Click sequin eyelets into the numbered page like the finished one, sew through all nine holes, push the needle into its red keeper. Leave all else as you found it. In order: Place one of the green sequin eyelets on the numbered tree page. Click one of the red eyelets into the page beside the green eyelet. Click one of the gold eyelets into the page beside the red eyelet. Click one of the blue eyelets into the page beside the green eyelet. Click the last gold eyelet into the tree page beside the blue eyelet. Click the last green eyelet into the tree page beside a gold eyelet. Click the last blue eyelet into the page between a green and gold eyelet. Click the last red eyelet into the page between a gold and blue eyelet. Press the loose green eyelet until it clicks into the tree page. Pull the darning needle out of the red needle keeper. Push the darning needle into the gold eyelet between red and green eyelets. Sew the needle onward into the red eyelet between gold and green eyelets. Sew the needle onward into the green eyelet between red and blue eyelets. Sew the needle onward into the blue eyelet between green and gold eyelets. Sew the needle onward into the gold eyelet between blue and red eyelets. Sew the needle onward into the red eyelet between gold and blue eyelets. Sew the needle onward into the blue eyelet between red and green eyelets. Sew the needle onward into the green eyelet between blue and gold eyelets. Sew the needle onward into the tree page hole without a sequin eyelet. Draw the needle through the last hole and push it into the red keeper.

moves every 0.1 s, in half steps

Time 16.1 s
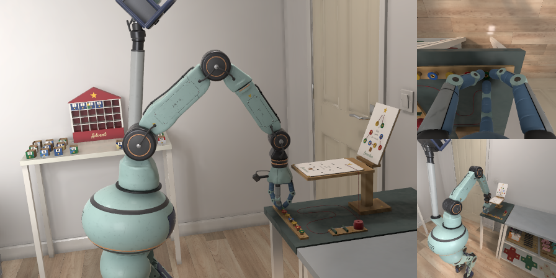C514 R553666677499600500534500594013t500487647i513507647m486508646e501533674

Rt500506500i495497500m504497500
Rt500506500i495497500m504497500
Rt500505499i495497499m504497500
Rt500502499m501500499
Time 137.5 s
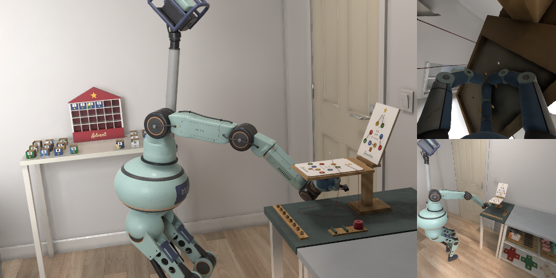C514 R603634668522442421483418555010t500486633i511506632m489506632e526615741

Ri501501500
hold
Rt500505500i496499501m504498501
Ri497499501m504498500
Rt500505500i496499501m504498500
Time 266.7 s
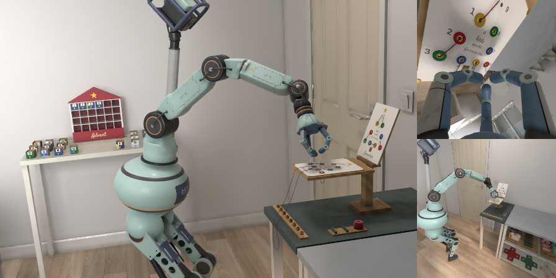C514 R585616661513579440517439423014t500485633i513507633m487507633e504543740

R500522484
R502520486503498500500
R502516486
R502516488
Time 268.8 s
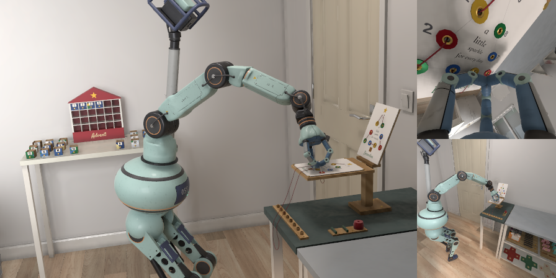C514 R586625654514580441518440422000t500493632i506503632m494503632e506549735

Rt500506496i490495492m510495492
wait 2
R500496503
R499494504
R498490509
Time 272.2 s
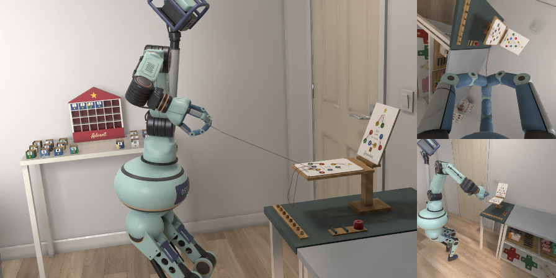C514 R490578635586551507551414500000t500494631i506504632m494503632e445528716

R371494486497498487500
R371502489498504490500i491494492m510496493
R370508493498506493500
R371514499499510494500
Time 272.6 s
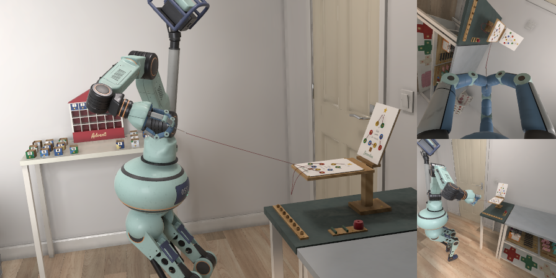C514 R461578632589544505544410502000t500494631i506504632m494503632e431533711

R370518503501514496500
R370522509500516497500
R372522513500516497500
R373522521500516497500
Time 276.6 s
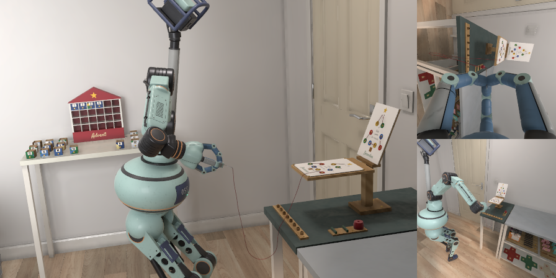C514 R502613641582546534557426465000t500494631i506503632m494503632e450547699

R543532533533508541500
R538532532531510541500
R535530530529512543500
R531528528528514544500
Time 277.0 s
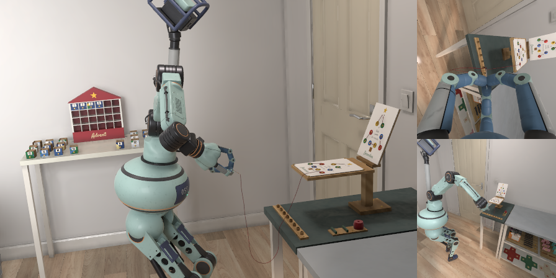C514 R510621648568562540572457445000t500494631i506503632m494503632e458545701

R528526526525516545500
R525526523521520544500
R520524522520522545500
R519520521514522546500
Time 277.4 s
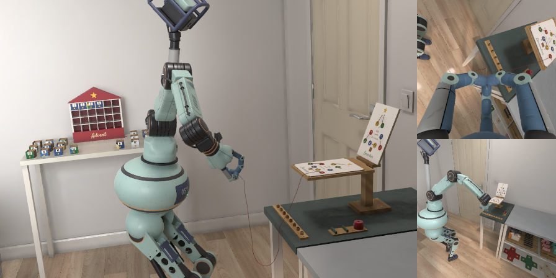C514 R514627654550575542571492430000t500494631i506503632m494503632e465544705

R520518517511524546500i490494491m509497494
R521518515510528545500
R520516514505530544500
R519512511500532544500
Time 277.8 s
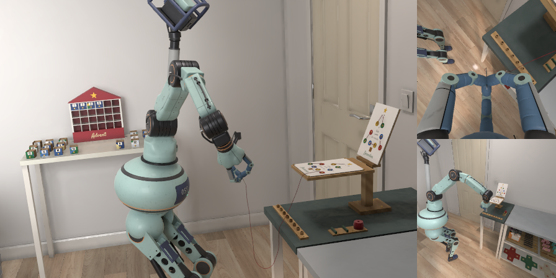C514 R518631657531587538552518417000t500494631i506503632m494503632e472543709

R521508510497534541500
R520506507494536539500
R522504505490538536500
R526500503485538534500
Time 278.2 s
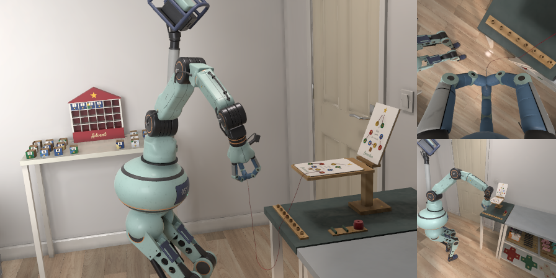C514 R523632658513596526521523405000t500494631i506503632m494503632e478541714

R528498500482540531500
R530494499478542526500
R534488497476542522500
R538484498473542517500
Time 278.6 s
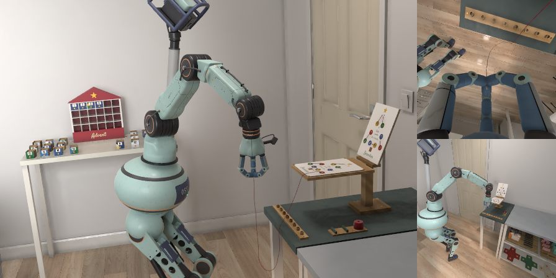C514 R530630657500600507486507401000t500494631i506503632m494503632e483539720

R542482496470542514500
R547476497468542507500
R552472497467542501500
R557470498467542496500
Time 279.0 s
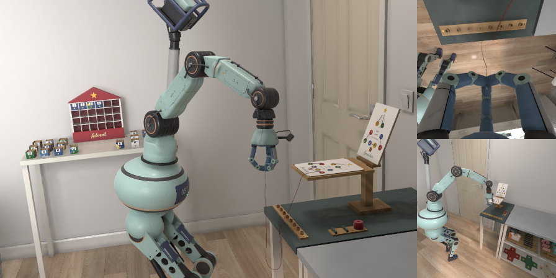C514 R540625656495599484456484412000t500494631i506503632m494503632e488536727

R558468499467540493500
R538478501480524493500
hold
hold
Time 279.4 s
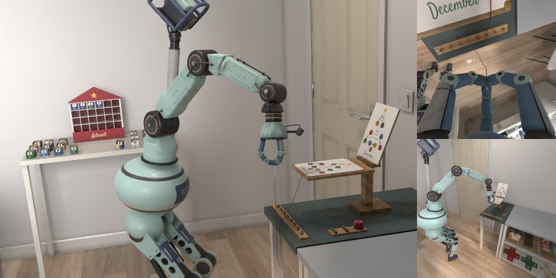C514 R547621656495596473443475422000t500494631i506503632m494503632e490536731

hold
hold
hold
hold
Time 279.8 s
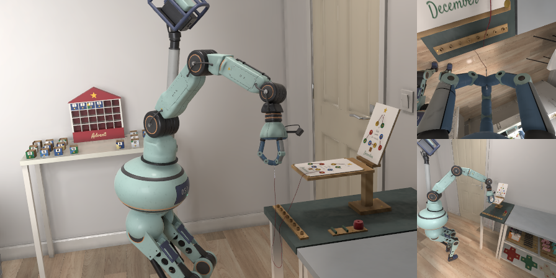C514 R547621656495596473443475421000t500494631i506503632m494503632e490535731

hold
hold
R534482503485516493500
R571464505472532484500
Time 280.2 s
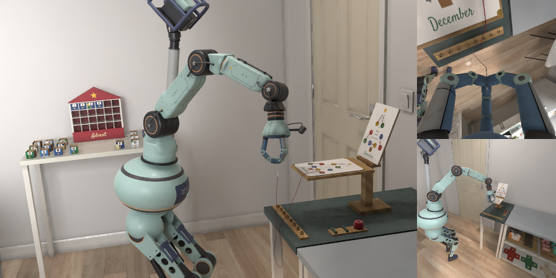C514 R552618656497594467436472428000t500494631i506503632m494503632e491535732

R595456511468536476500
R605460515471532473500
R613476514481520479500
R621496515489510488500
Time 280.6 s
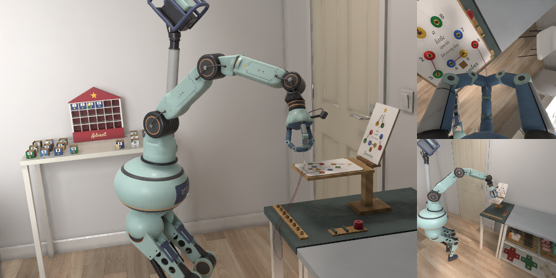C514 R572611658503587452420473447000t500494631i506503632m494503632e500540736

R610512519494506495500
R590520523
R562518523
R537514515500498497500
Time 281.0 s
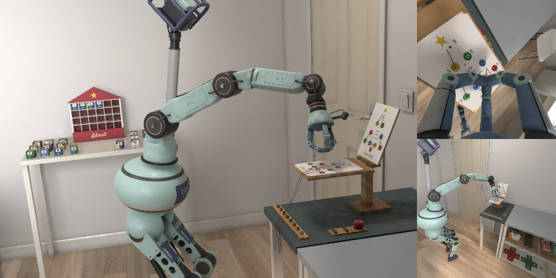C514 R593615664503586450417474450000t500494631i506503632m494503632e513559736

R518506507
hold
hold
hold
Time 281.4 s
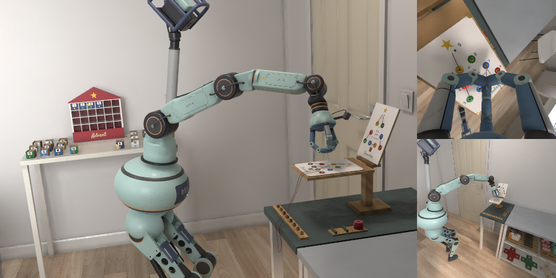C514 R595615664505586450418475449000t500494631i506503632m494503632e514561736

hold
hold
hold
hold
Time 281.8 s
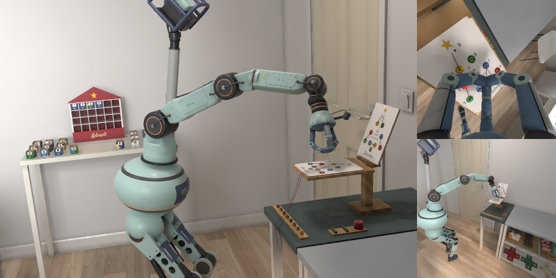C514 R595615664505586450418475449000t500494631i506503632m494503632e514560736

hold
hold
hold
hold
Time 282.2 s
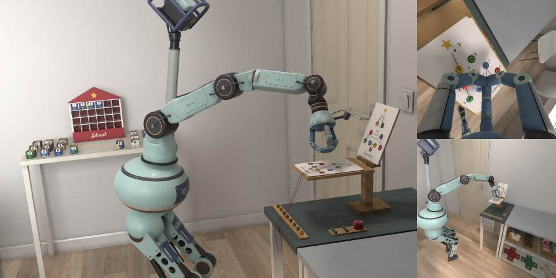C514 R595615664505586450418475449000t500494631i506503632m494503632e514560736

hold
hold
hold
R500510497
R498518493
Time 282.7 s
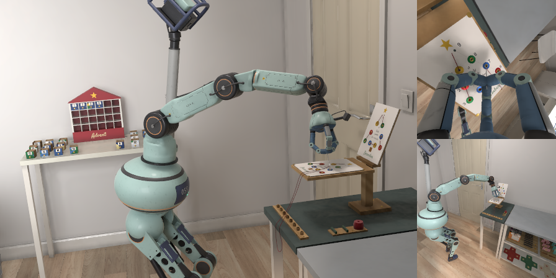C514 R594617664505586450418475449000t500494631i506503632m494503632e514561736

R499516492
R501510493
R501508496
R500508497
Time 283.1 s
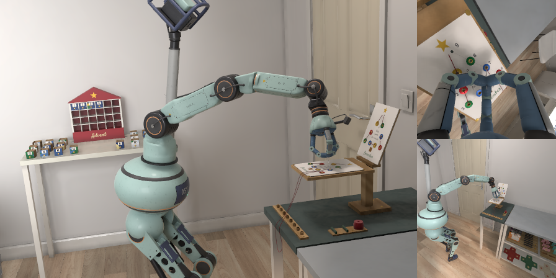C514 R594619662505586450418475449000t500494631i506503632m494503632e515562735

R501508496500502503500
R501510496
R502514494
R501512493499500502500
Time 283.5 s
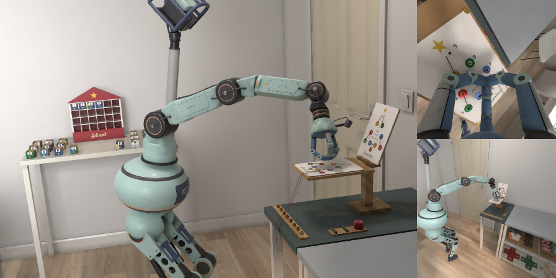C514 R595622661503586450417474450000t500494631i506503632m494503632e516565734

R501516490
R502518491
R501514493497500500500
R501510496496500499500
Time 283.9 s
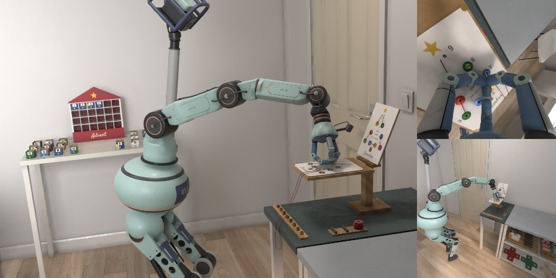C514 R595625659502586448418472451000t500494631i506503632m494503632e517568733

R502504501493500499500
R500502503493500499500
R499500502493500499500
R500502500493500499500
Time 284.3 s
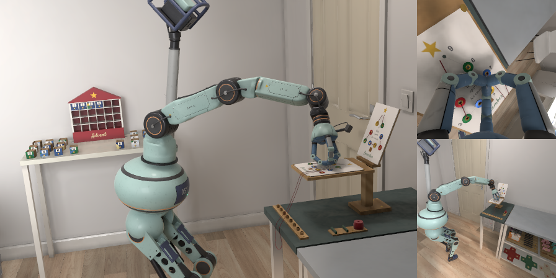C514 R595625659503583444417470452000t500494631i506503632m494503632e516565735

R500502503492500501500
R500500503492500501500
R500500503493500499500
R500502500491500498500
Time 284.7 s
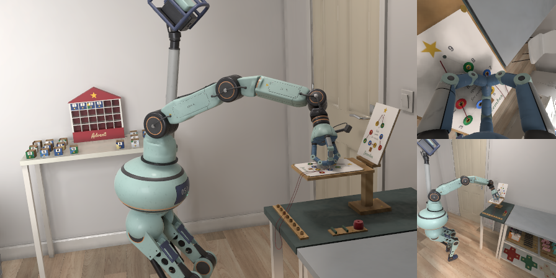C514 R595626660503579439417468454000t500494631i506503632m494503632e516563736

R499504502491500498500
R500502503493500499500
R499500502494502501500
hold
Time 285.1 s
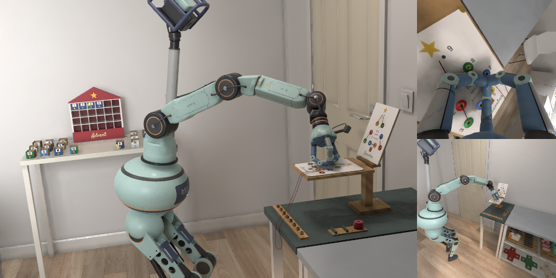C514 R595626660503576435417466456000t500494631i506503632m495503632e516561738

R500502500497500500500
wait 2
R500502503
Rt500504496i492495493m507498496
Rt500501499i497498498m502499499
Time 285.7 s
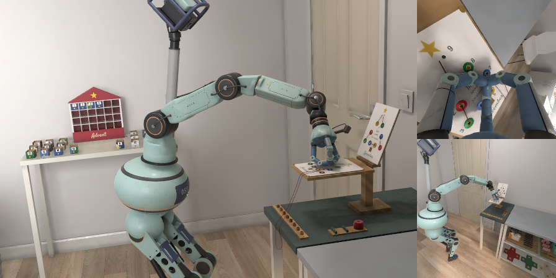C514 R595626660503575434417465457000t500494631i506504632m495503632e516561738

Rt500499500i501500500m499500500
Rt500497500i502502500m497501500
Rt500495500i503502500m495503500
Rt500493500i505503499m493504500
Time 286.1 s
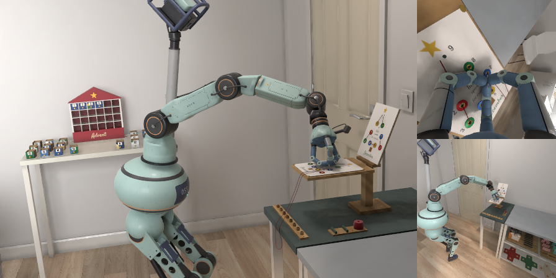C514 R595626660503575434417465456003t500491631i509505633m493504632e516561738

Rt500495501i505503499
Rt500497501m497502501
R500498500i501501501
R499488510
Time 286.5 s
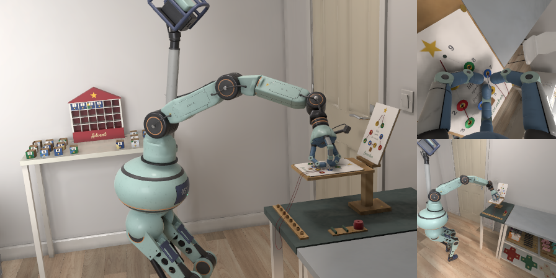C514 R595626660503575434417465456014t500486632i514508632m487508633e516561738

R499478520
R498468530499498502500i499499500
R498464537499496504500
R495476543494486516500
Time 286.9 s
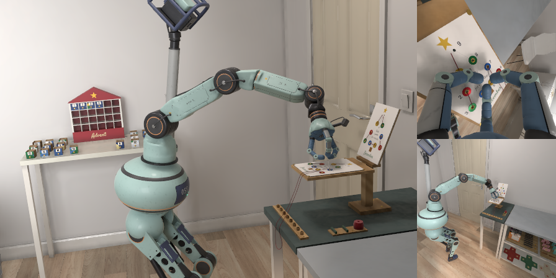C514 R594620666503575434418464455014t500486632i513507633m487508633e514555742

R494492545488476529500
R494498545487470534500
R494502547486468535500
R493500546486470535500
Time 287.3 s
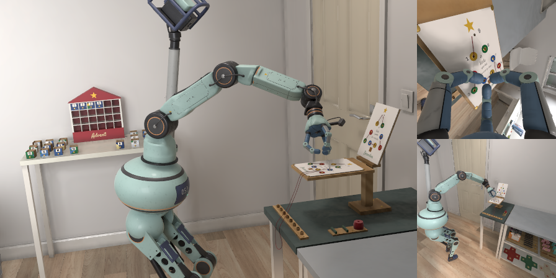C514 R593618676501568427440442445013t500486632i513507633m487508633e513550749

R493502546486470535500
R494500545487470534500
R493500546486470535500
R493500546486468535500
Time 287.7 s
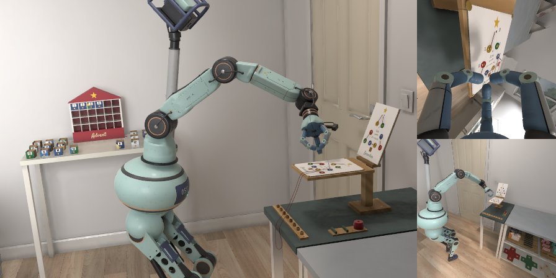C514 R591618686502560420472424442013t500486632i513507633m487508633e512546755

R493506546485470534500
R494522539476476529500
R497540531466482521500
R502558523458490512500
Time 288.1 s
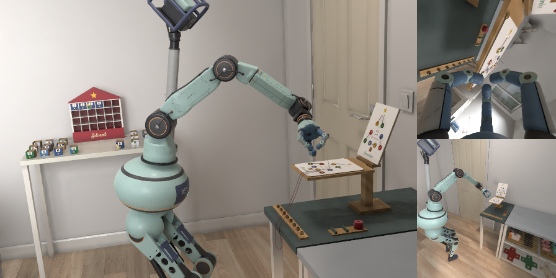C514 R590622695506545411501411455013t500486632i513507633m487508633e514546761

R504572511453498503500
R506576502450500497500
R505574497450498497500
R505562478451498496500
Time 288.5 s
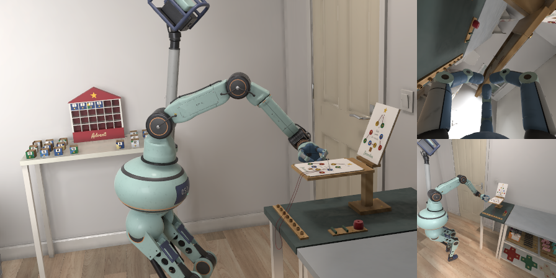C514 R591637696507511401502401489013t500486632i513507633m487508633e526567763

R507550457451500496500i499500499m501499499
R508534441457500495500t500502499i496498498m504497498
R505518434464498499500t500500501i499500500m500499500
R504500433474498499500t500503499i496498498m504498498
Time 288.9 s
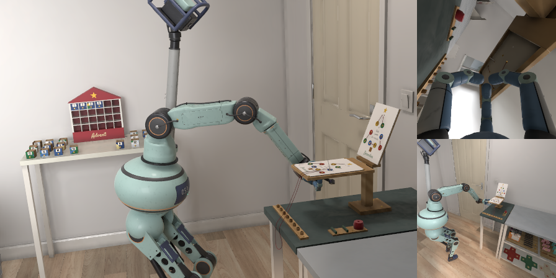C514 R593644684507479403499402521010t500487632i511506632m489506632e531592755

R502490432480500499500t500500501i501500501m499501501
R503484434483500502500
R503484434484500500500
R504482436484500500500
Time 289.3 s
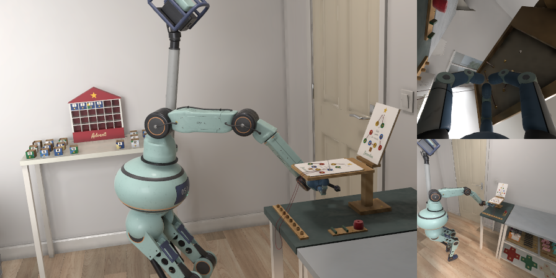C514 R593641670507466406499406534010t500487633i511506632m489507632e529602746

R504484439486500501500
R503488453492498501500
R503494469494498501500
R502496486
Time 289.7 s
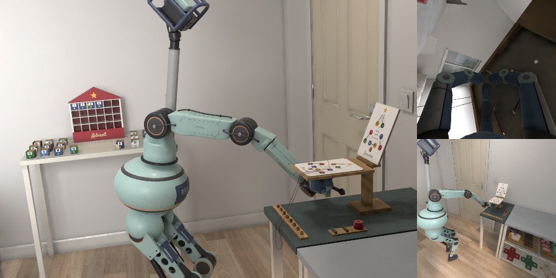C514 R594638659507458409499409542011t500487633i511506632m489507633e526610741

hold
hold
hold
hold
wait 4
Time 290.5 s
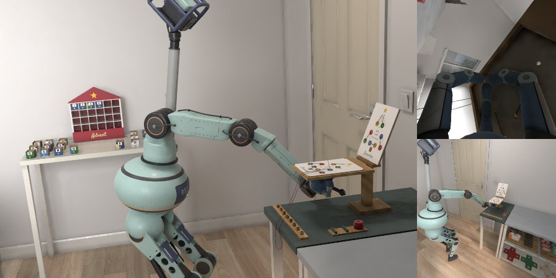C514 R594638659507458409499409542011t500487633i511506632m489507633e526610740

R502496488498500499500
R502492478
R502490476
R502490478500500497500
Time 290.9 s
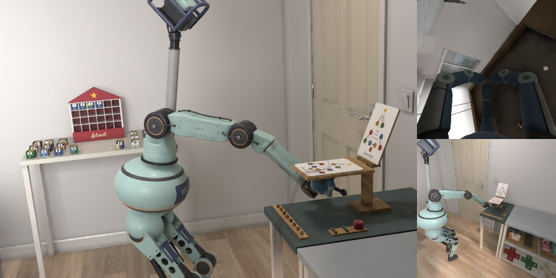C514 R595636655507457410498410543011t500487633i511506632m489507633e525612739

R501494483
R500496487
R501494490
R501496493
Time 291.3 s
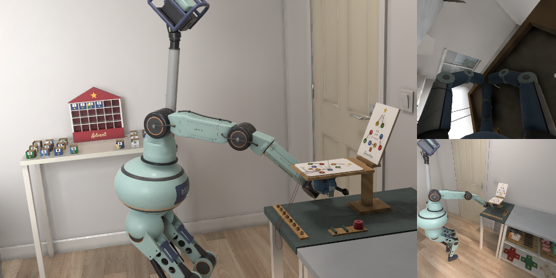C514 R595635652506457410497410543011t500487633i511506632m489507633e524613737

R501498496
hold
hold
Rt500505500i496498500m504498500
hold
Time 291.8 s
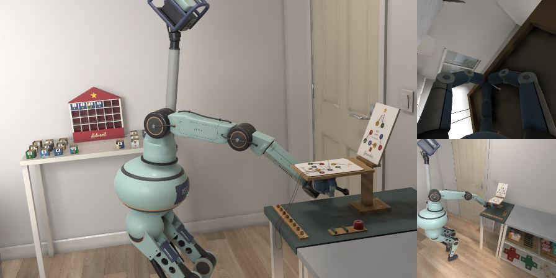C514 R595635651506457410497410543009t500487633i511506633m489506633e524614737

Rt500505500i496498500m504498500
Rt500505500i495498500m505497500
Rt500505500i495498500
Rt500506499i500500499m500500499
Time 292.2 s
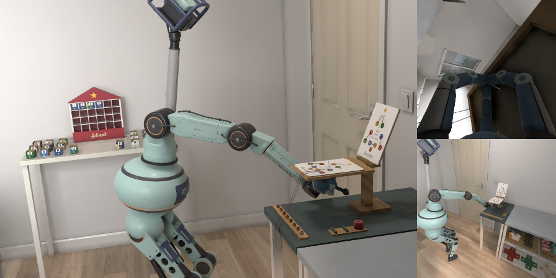C514 R595635651507457410497410543000t500493634i507504634m492504634e524613737

Rt500506499
Rt500503497i495497496m506497496
Rt500506495i488493492m512493492
Rt500509492i484491487m516491487
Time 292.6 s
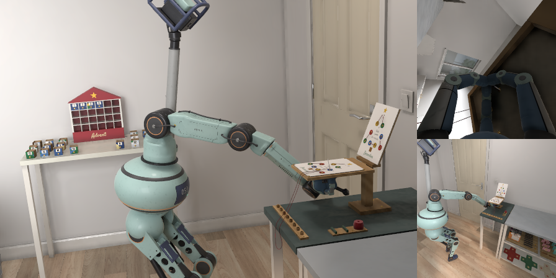C514 R595635651507457410497410543000t500496632i507504633m493504633e524614737

Rt500510492i484491487m516491487
Rt500508493i487493489m513493489
Rt500506495i490495493m510495493
Rt500503497i494497496m507497496
R500500500502502501500t500503498m506498497
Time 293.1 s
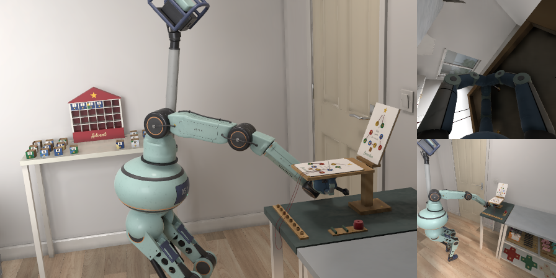C514 R595635652507457410497410543000t500496632i506502633m494503633e524613737

R499500502503502503500
R500502503503500503500m506498496
R500502503503500503500
R499502504503502503500
